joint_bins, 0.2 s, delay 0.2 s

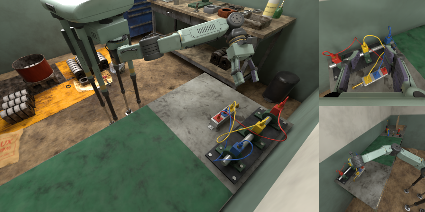R joints 11 115 -91 66 -123 97 83, 938 134 264, 67 -48 -56, -58 -82 1, 60. Torso joints 613. Base. Camera 1012 -448 637, -48 47 -74, 73 69 -3

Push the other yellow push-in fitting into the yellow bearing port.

128 129 128 128 128 128 128 127 128 128 128 128
